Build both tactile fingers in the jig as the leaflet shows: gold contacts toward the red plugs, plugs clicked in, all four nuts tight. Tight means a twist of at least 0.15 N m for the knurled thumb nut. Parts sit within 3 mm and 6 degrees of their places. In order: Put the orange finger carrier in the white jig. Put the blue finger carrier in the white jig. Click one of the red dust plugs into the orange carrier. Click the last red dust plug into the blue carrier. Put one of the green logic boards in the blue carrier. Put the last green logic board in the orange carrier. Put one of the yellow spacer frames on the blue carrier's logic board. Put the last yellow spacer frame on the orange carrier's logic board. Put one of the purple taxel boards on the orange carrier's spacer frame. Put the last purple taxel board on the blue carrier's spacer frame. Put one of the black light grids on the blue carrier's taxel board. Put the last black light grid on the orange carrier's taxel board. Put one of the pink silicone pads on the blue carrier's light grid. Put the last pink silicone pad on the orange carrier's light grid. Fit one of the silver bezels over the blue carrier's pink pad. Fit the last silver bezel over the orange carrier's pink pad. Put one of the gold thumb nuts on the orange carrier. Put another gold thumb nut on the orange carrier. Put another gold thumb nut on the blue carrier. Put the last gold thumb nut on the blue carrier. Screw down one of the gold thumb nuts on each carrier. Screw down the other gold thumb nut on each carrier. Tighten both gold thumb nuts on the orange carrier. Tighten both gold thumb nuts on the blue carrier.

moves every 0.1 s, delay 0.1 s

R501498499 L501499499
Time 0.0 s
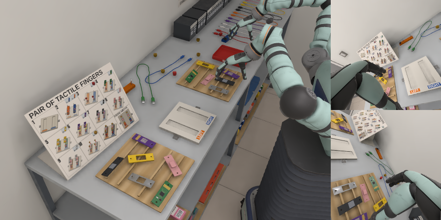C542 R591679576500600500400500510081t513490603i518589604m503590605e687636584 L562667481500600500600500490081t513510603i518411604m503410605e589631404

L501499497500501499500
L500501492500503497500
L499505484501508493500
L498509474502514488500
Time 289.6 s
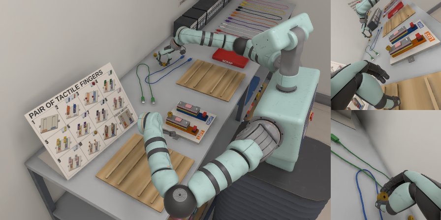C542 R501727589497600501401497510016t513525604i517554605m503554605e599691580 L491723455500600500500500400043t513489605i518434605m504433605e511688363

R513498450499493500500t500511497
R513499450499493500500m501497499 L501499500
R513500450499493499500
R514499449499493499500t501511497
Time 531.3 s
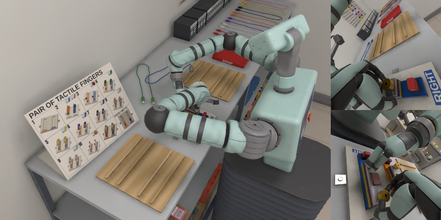C542 R519734520500600500514500401010t514522590i515553591m505537560e579680571 L536734510499600500502500400009t514476590i515446591m506464560e495672429

R501498499500512500500t502518492i503483490m500500497 L502499499499515500500t502483492i503516491m500500497
R501499499500526500500t502518492e514494511 L502500500499533500500t502482491i503517490e499498494
R501499499500533500500m500500497 L502500500499542500500i503518490m500500497
R502499499500535500500 L502500500500544500500
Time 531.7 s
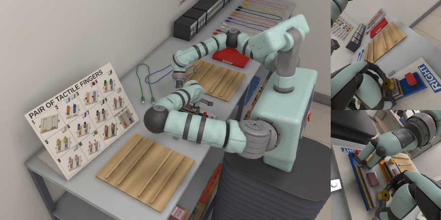C542 R519734520500600501482501402009t512523590i516553591m505537557e584677575 L537734511499600499463498407008t511475590i517446591m506464557e495670427

R502499499500535500500 L501499500500544499500t506483491m500500497
R501499499500534500500m500500498 L501499500501544499500
R501499499499523501500 L502499500501530499500
R502499498499509501500 L502499499501512500500
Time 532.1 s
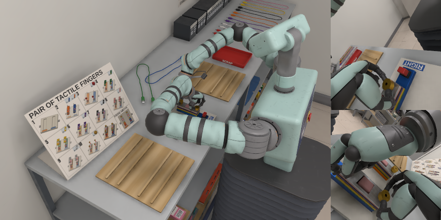C542 R519734521500600500440500420009t511524591i517553591m505537555e590670578 L537734511500600500418500443008t513476591i516447592m506464554e496679431

Rt506517491m500501498 Lm500499499
L501499498500500500500
hold
hold
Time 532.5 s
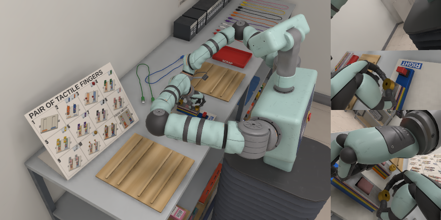C542 R519734521500600500439500421009t511524591i517553592m505538553e590670578 L537734511500600500417500445009t513476591i516447592m506463553e496679432

R501498498
hold
hold
Rt507517491i502483490
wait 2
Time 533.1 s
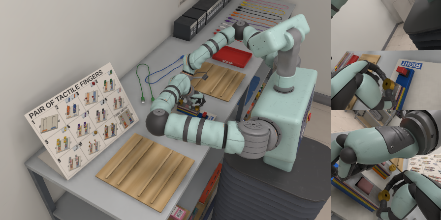C542 R519734521500600500439500421009t512524591i515553592m505538553e590670578 L537734511500600500417500445009t513476591i516447592m506463553e496679432

hold
hold
Lt505482491
R501499498500501500500t504510495i502490495 L502499498500502500500t503490496i500511495
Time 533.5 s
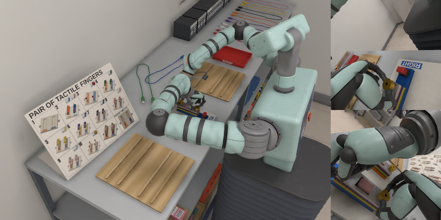C542 R519734521500600500439500421009t512524591i515553592m505538553e590670578 L537734511500600500417500445009t513476591i516447592m506463553e496679432

R501499498500504500500t500501500i500499500 L502499498500504501500t500499500i500501500
R501499497500506500500t500499500i500501500 L502499498500505501500t500501500i500499500
Rt500498500i500502500 L501499498500504500500t500502500i501498500
R500500499501494499500t500497500i500502500 L500499498500495500500t500502500i501497500
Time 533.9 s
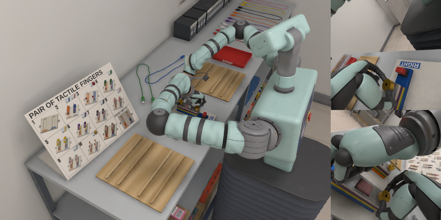C542 R519734521500600500434499425011t512522591i515554592m505538553e591669578 L537734511500600500413500450011t513477591i516445592m506463553e496680433

R500500499501477499500i500503500 L500499498500478500500t500503500
R500499498501463500500t499496500i499503500 L500499498500466500500t500504500i500496500
R500498498500458500500 L499499498501463501500t500502500m500501502
R501498498499466500500t500499500i499503500m500499502 L500498498501463501500t501500500i499498500m500500505
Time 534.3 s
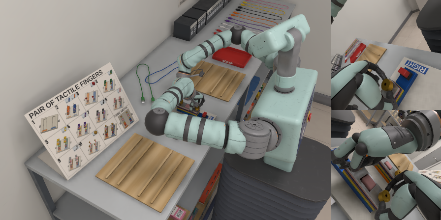C542 R519734520500600501476501403017t511518591i514557592m505538553e585677576 L537735511499600499443499418017t513481591i516441592m506463553e495672428

R501499499500483500500t502501499m500499505 L501498498500462500500i498499500m500501506
R501499499 L501498499500469499500m500501506
R501498499500500500500i500500499m500500505 L501498500501484500500m500500505
R501499499500500500500t501501500m500500505
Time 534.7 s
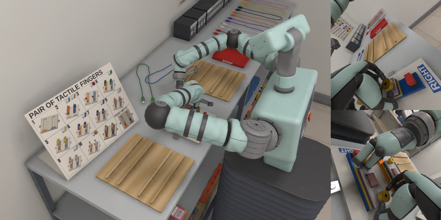C542 R519734520500600500491500400016t513519590i514559592m505537558e583679574 L537734510500600500481500402015t514480591i514441592m506464560e496667428

R501499500
Rm500500503
Rt501505500i500495500 Lt501495500i500506500
hold
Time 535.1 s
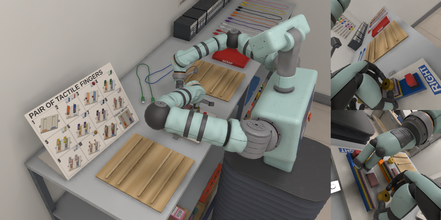C542 R519734520500600500491500400015t514520591i514558591m505537562e583679574 L537735511499600500482500402015t514479591i514441592m506463562e495667428

Ri501495500
Rt500498499i500495500 Lt500501499i500501499
R501499499t500500499i500499499 Lt500496497i501506497m500500499
Rt501507497i501494497m500500498 Lt501489494i503512493m500500497
Rt502515494i503488493m500500497 Lt502483492i504517490
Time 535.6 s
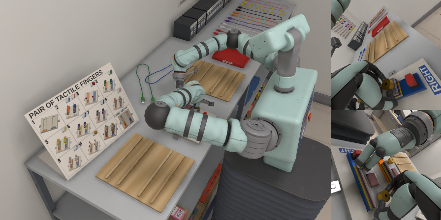C542 R519735520500600500491500400010t514522590i515553591m505537562e583679574 L537735511499600500482500402009t514476590i515446591m506463561e495667428

Rt502517493i503486492 Li503516491m500500497
R501498499500507500500m500500497 L502498499500506500500t501483492i503517490m500500497
R502498499500521500500t502518492i502483491m500500497e510491507 L501498499500520500500t502483492
R502499499500531500500 L502499500500531500500m500500497
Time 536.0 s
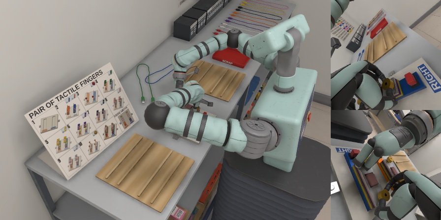C542 R519735521501600500477500403009t513524590i517553591m505537558e585677576 L536735511499600499469499405009t516476590i515446592m506463557e496666428

R501499499501535501500t503518491m500500497 L502499500500535500500
R501499499501535501500 L502499500500535500500
R501499499500535500500 L503499499500536500500i503518489m500500498
R501499498499528500500m500500498 L504498498500530499500
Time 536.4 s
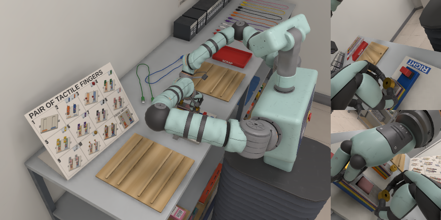C542 R519734521500600501431501428009t515523591i515553591m505537555e590667578 L536735512499600500425499434008t517475591i515446592m506463555e496673431

R502499498499514501500 L504498497500516499500
Lt499484491m500499499
Ri504483490m500501499
hold
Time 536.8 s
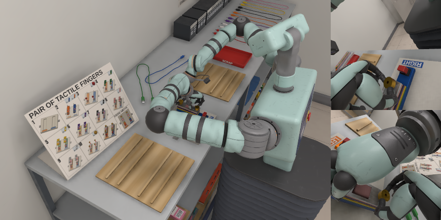C542 R519734521500600500422500437009t515524591i515553592m505537553e591664578 L536734512501600500417501444008t518475591i515447592m506462553e496676432

R501499498500501500500t501510496i502490495 L504498495500502501500t499491496i502510495
R501499498500504500500t500501500i500499500m500499500 L505499495500505501500t500499500i500501500m500501500
R501499498501505500500t500499500i500501500m500499501e496496497 L505499494500506501500t500501500i500499500
R501499498501504500500t500498500i500502500 L504499495500505501500t500502500i500498500
R500499498500494499500t500497500i500502500 L501499497500493501500t501502500i500498499
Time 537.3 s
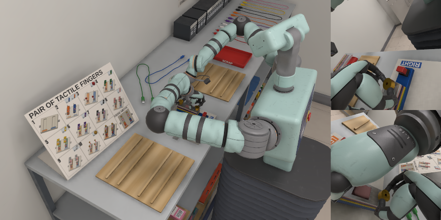C542 R519734521500600500419500441010t515523591i515554592m505537554e591663577 L537734511500600500414500449010t517477591i514446593m506463553e496677433

R500499499500477499500t500497500i500503500 L500499498499473501500t501503499i500498499
R500499498500465500500t500496500 L499500498499459501500t501504500i500496499
R501499498500462500500i499504500m500500501 L499499499501456500500t500503500i499497500
R501498499500462500500t500500499m500500503 L500498498501458500500t500501500e502478497
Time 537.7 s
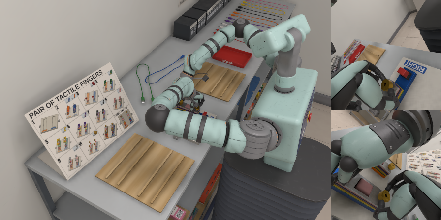C542 R519735520501600501446501416015t515519591i515557592m505537554e588671577 L537735511499600499443498418015t517480591i514442592m506463553e496665429

R501498499500462500500t500501500m500500505 L501498497500458500500t499499500i500499500m500500504e499503498
R501499498500464500500m500500505 L501498498501459500500t498499500m500500505
R500499498500477500500m500500505 L500498499502473500500t497499500m500501506
R500498499500492500500 L500497500502490501500m500500505
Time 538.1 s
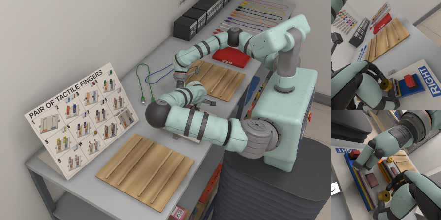C542 R519734520500600500496500400016t514519591i514559592m505537559e582678573 L537735510500600499499499400016t516480591i514441592m506463557e496667430

Lm500500504
Rm500500501
Rt500503500i501497500m500500501 Lt500497500i500503500m500500502
R501499499t500505500i501494500 Lt500495500i500505500
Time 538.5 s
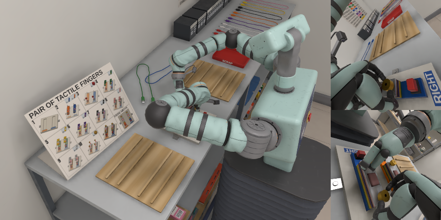C542 R519734520500600500500500400016t514519591i514559592m505536562e581678573 L537734510500600501504501400015t514480591i514441592m506464561e496667430

L501500499499500500500
Rt500500499i501494500 Li501505500
R501499499t500500499i500498499 Lt500499499i501503499
Rt500507497i501493496m500500498 Lt501492496i502509495m500500498
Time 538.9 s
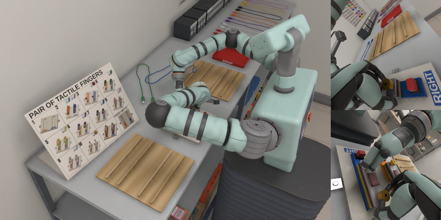C542 R519735520500600500499500400011t514521590i515553592m505536562e581678573 L537734510500600500504500400010t514477591i515445592m506464562e496667430

Rt501514494i502488492m500500497 L501499499t502485492i503515491m500500497
Rt501510496i502492495 Lt502484492i503516491
R501498499500502500500t500507497i501495497m500500497 L501498499500503500500t502483492i503517491m500500497
R501498499500515500500i501494497m500500497 L501499499500515500500m500500497
R502498499500528500500t500509496i501491495 L501499500500528500500t502484493i503516492
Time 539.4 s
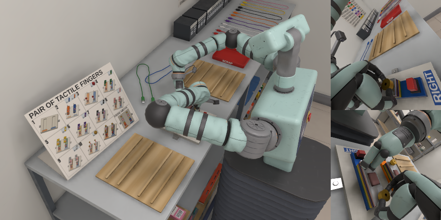C542 R519735521500600500495500400009t514523590i515553591m505537559e583677574 L537735510500600499498499400009t515476590i515446591m506464559e496667429

R502498499500534500500t502510496i502490495m500500497e515485510 L502499500500534500500t500486494i503514493m500500497
R501498499500535501500t502506497i501493497 L502499500500535500500t500485492i503516491
R501499499501535501500t503507496i501492496m500500497 L501499500500535500500t499486493i500515492m500500497
R501499499500533500500t505509496i501490495 L501499500501533500500t498485492i502516491
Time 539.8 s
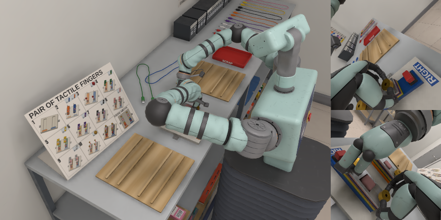C542 R519735521500600501447501415009t511524590i515553591m505537555e589669578 L537735511499600499451499413008t518475591i515446592m506464556e496666429

R501498498499520500500t506511495i502488494 L500498500501521499500t497483491i504517490
R502498497t507513494i503487493m500501499 Lm500499499
Rt507515493i503486492m500501499 L501499499500502501500t494483491m500499499
Rt508516492i503485491 Li504517489
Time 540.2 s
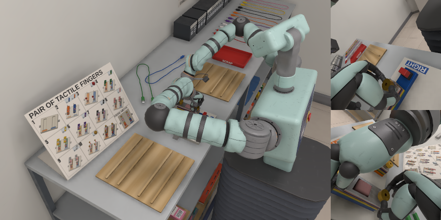C542 R519735521500600500428500431009t510524590i516553591m505537554e590664577 L537735511500600500431500428008t522475591i514446592m506463554e496671430

Rt507518490i501482490
R503499496500501500500t506514493i501485492 L501499499500501500500t495487494i503514492
R502499497500503500500t503505498i501495498 L501499499500504500500t498495498i501505498
R502499497500505501500t501499500i501501500 L501499499501506500500t500501500i500499500
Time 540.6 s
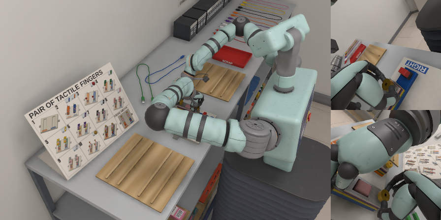C542 R519734521500600500427500432009t509524591i515553591m505538553e590664577 L537734511500600499430500428008t522475591i515446592m506463553e496671430

R502499497501505501500t502498500i502502500 L501499498501506500500
R502499497501500500500t502497500i501503500 L501499498500501500500t499503500i500498500
R501499498501484499500t502497500i501503500 L500499498500486500500t499503501i499498500
R501499499501467499500t501497500i501503500 L500499498500472501500t499505500i499496500
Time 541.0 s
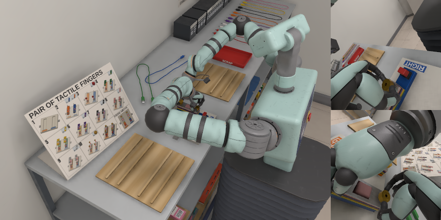C542 R519735521500600501427501432012t509521591i516555592m505538553e590665577 L537735511500600500429500429011t522477591i514444592m506463553e496670430

R501499499500458500500t500497500 L500498498500465501500t499502500
R501499498499455500500t501499500i500502500m500499502 L500498498500463500500t498501499m500500502e504479502
R500499498500454500500t502500500i498502500m500500505 L501499498500463499500t496500500m500500505
R500499498500456500500t503501500i498501500m500499506 L501498499501464500500t495500500i500500499
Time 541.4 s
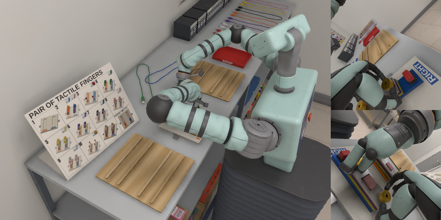C542 R519735520500600500482500402016t510519591i517558592m505537554e583677574 L537735510499600499474499403016t521480591i514441592m506463554e497662430

R501499499500472500500t503501500i498501500m500499506 L500497499502476500500t495500500m500500505
R501498499501490500500m500500505 Lm500500505
Ri499500500 Lt498500500
hold
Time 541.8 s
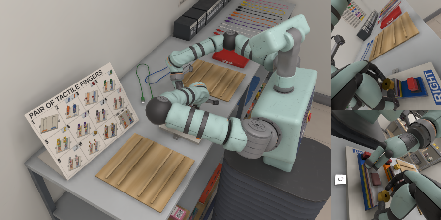C542 R519734520500600500516500401016t513519591i515559592m505536561e579679570 L536734510500600501502501400015t515480590i514441591m506463561e497663430

R501499500
R501499500500500500500 Lt499500500
Ri500495500 Lt500495500i501505500
L501499499499500500500
Ri501495500
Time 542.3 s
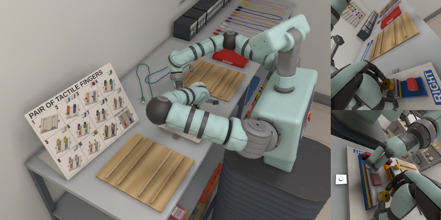C542 R519734520500600500516500401015t513520591i514557592m505537562e579679571 L536734510500600500502500400013t514478591i514443591m506463562e497663431

Ri501495500 Lt500501500i500501500
Rt501505498i501496498 Lt500496498i501505498m500501499
Rt502512496i502491495m500500498 Lt501489495i502512494m500500497
Rt502517493i502486492m500500497 Lt502483492i503516491
Rt502514494i502488493 Lm500500497
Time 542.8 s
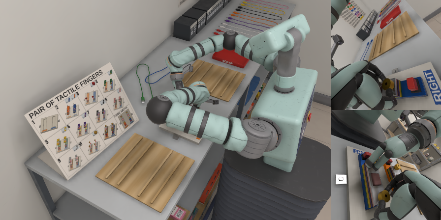C542 R519735520500600500516500401010t514522590i516553591m505537561e579679571 L536734510500600500502500400009t514476590i515446591m506463560e497663431

R501498499500507500500t502512496i502489495m500500497e502496502 L502499500500503501500t502483492i503517491m500500497
R500499499500521500500t502513495i502488494 L502499500500511500500t502486493i503514493
R501499499500531500500t503515493i503486492m500500497 L502499500500517500500m500500497
R502499499500535500500t503517492i503485491 L502499500500519500500t501484492i502516491
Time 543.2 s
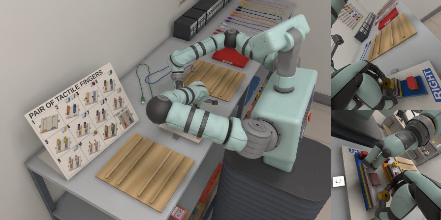C542 R519735520500600500495500400009t513523591i515552591m505537558e583676574 L536735510500600499491499400009t516476590i517446592m506463557e497662430

R503499499500535500500t504518491i502483490m500500497 L502499500500519500500t500483491i501517490m500500498
R503498499500535501500e513478507 L502499500500519500500i502517490m500500498
R502498499500528501500t507517491i501484490m500500498 L501498500501516500500
R501498498500514500500m500500498 Lt498485492i503515491m500499498
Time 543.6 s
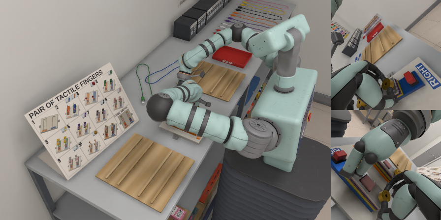C542 R519735521500600501446501416008t507524591i516552592m505537555e589668577 L537735511500600499464499407008t518475590i515446592m506463554e497660430

R500499499500505500500 Lt498483491i504517490
Rt512517491m500501499
hold
Rt508510496i501490495 Lt499490496i502510495
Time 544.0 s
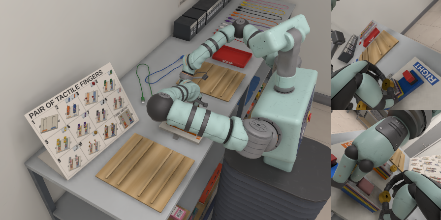C542 R519734520500600500440500420008t506524591i516552592m505537553e589667577 L537734511500600500460500408009t517475591i515446592m506462553e497660430

Rt501501500i500499500m500499500 Lt501499500i501501500
R501499499t500499500i500501500 Lt501501500i501499500
Rt499498500i499502500 Lt501502500i501498500
R501499498500500500500t500497500i500503500 Lt499503500i500498499
Rt500496500i500503500 Lt499503501i500497500
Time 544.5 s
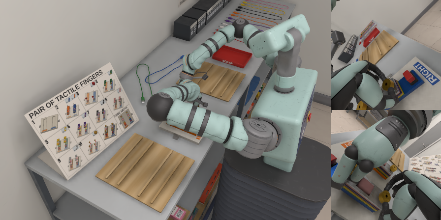C542 R519735521500600500440500420010t505523591i516554592m505537553e589667577 L537734511500600500460500408011t519477591i515445592m506462553e497660430

Rt500495500i500504500 Lt499503500i500497500
Lt498501499i499497500m500501503
Rt504500500i499503500m500500504 Lm500500505
Rt506502500i498502500m500499506 Lt497500500m500500506
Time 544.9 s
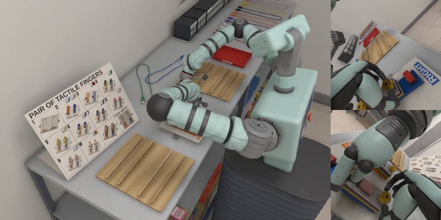C542 R519735520500600500440500420017t505518591i516558592m505537553e589667577 L537734511500600500460500408015t517480591i515442592m506463554e497660430

Rt507502500m500499506 Lt498500500m500500505
Rm500500505 Lm500501504
Rt503500500m500501504 Lm500501504
Rt503500500
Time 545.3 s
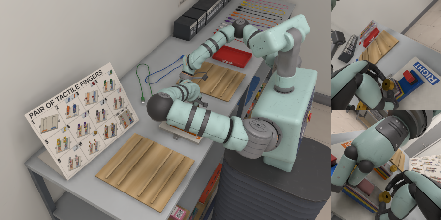C542 R519735520500600500440500420016t512519591i514559592m505536560e589667577 L537734511500600500460500408015t515480590i514441592m506463560e497660430

hold
R500499500500492500500 L501499499500504500500
R500499500501473500500 L501499499500511500500
R500498499500459500500t500501500 L501499499500513500500e499507501
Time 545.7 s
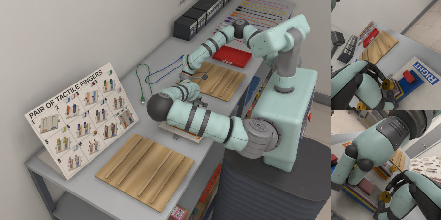C542 R519735521500600501449501414016t514519591i514559592m505537562e588671577 L537734511500600500456500410015t515480590i514441592m506464562e497661430

R500498498499455500500 L501499499
R501498498500463500500
R501498498500481500500 L502499499500500500500
L502498499
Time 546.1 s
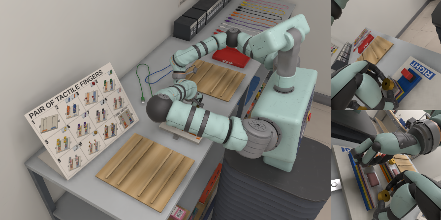C542 R519734520500600500504500400016t514520591i514559592m505537562e581678572 L537735511500600500447500415015t515480590i514441592m506464562e497661431

hold
Rt500500499
L501499499e497511497
Le494528492
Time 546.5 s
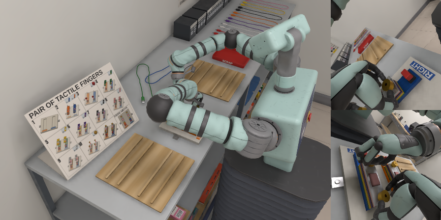C542 R519734520500600500505500400016t514520591i514559592m505537562e580678572 L537734511500600500447500415015t515480590i514441592m506464562e497663430

Le493541489
Le496546490
Le499548492
Le502548494
